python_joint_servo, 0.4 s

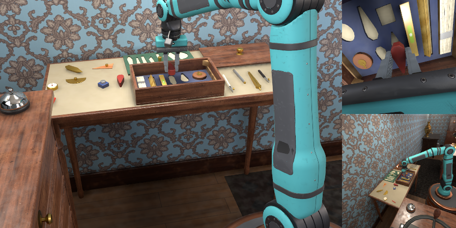R joints 0 8 103 1 68 23, 723 5 71, 0 1 -100, 39 92 1, 27. Camera -411 651 688, 74 -42 -53, -50 -87 -2
arm.servo_j([-0.005, 0.148, 1.806, 0.009, 1.180, 0.407])
arm.gripper.move(0.027)

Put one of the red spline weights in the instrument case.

arm.servo_j([0.078, 0.156, 1.843, 0.002, 1.131, 0.259])
arm.gripper.move(0.017)
